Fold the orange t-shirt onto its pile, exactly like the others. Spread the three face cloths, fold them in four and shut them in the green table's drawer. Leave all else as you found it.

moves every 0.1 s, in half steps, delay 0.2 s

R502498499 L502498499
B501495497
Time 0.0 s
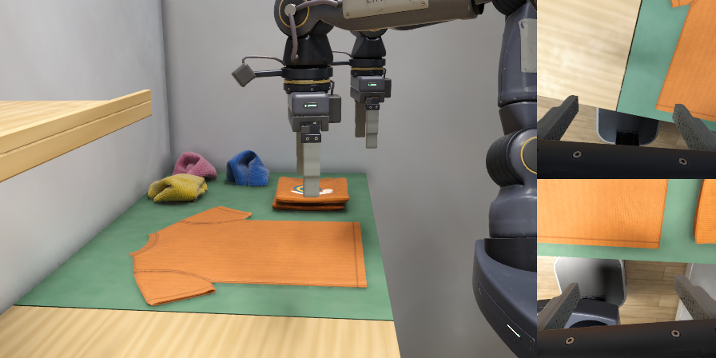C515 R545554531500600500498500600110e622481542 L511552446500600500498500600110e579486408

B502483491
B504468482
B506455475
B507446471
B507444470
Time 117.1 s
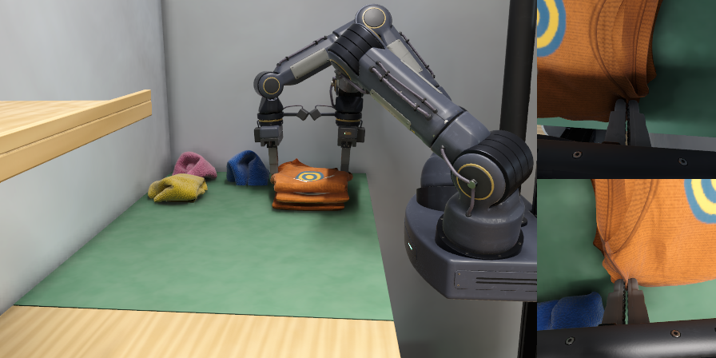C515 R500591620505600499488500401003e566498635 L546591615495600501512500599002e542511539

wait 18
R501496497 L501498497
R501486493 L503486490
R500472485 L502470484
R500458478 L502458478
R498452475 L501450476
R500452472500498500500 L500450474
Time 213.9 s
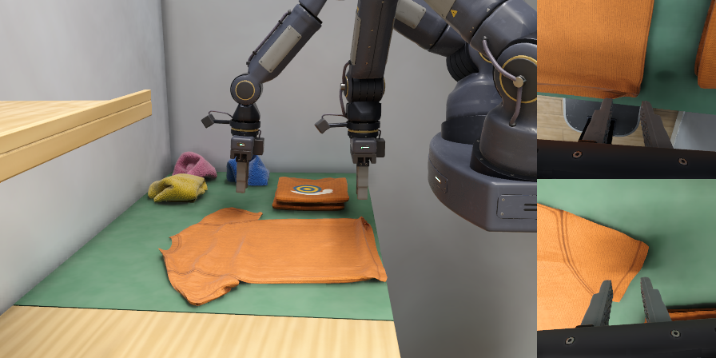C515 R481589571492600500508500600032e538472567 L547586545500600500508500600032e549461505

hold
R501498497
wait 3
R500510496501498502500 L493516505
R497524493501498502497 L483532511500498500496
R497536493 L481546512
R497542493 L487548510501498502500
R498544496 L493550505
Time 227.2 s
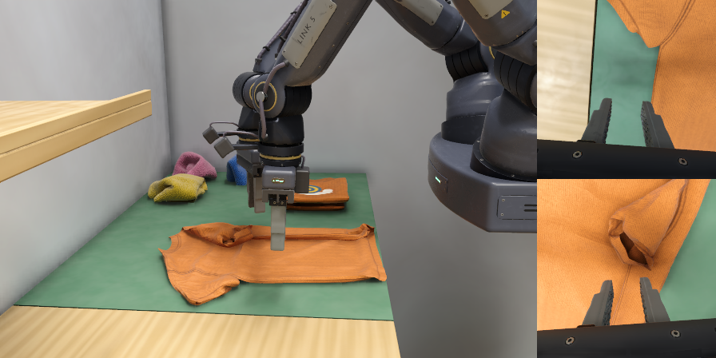C515 R491585523500600500466500594031e542470541 L499581462495600500506500600034e541460433

hold
L501498502
hold
hold
hold
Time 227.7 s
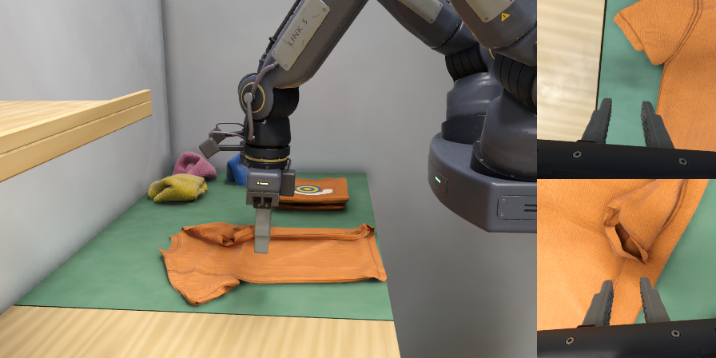C515 R493586525500600500461500592031e542469544 L494581460493600500506500600034e540462431

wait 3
R499500503500490500500
R497502503500482500500
R496502506500478500500
R494502507500474500500
R491502506500470500500
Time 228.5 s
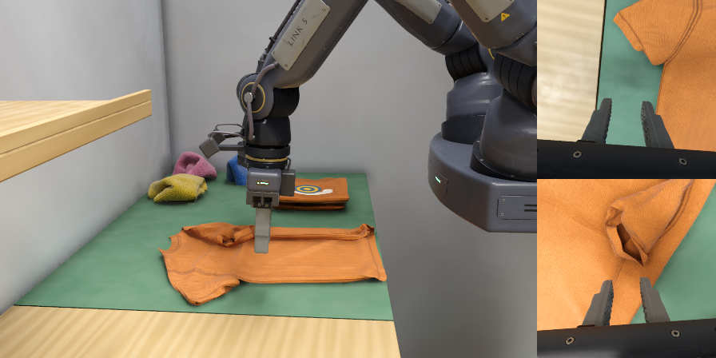C515 R492586526500600500453500588031e542469544 L494581460493600500506500600034e540462431

R491504506500470500500
R494506507500468500500
R493506505500466500500
R491506506500466500500
R493508505500466500500
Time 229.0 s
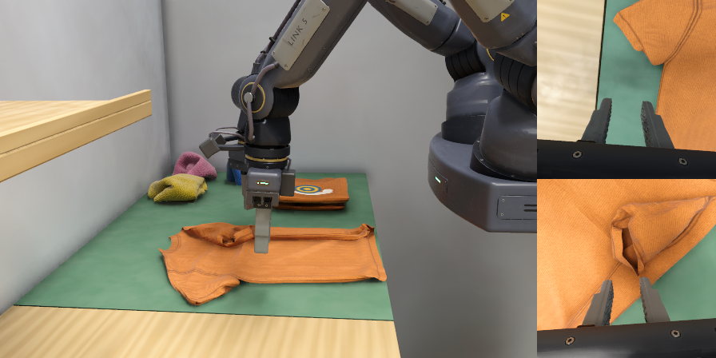C515 R490588527500600500431500572031e540472548 L494581460493600500506500600034e540462431

R493508505500468500500
R495510504500470500500
R497520503498470501500
R496532502498470501500
R498538501500474500500
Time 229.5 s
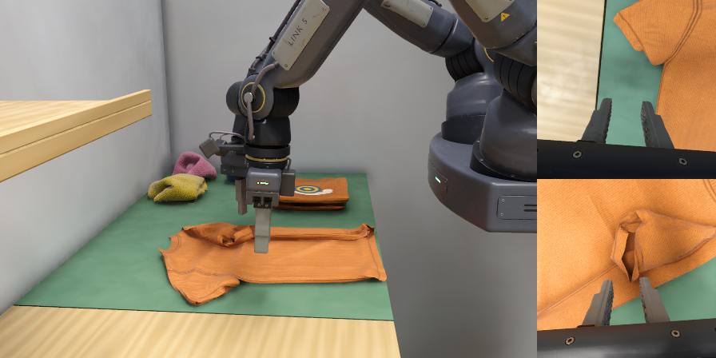C515 R487590528500600500412500548031e537475551 L494581460493600500506500600034e540462431

R498536501500480500500
R501522502500488500500
R503508501
R503500501 L503498503
hold
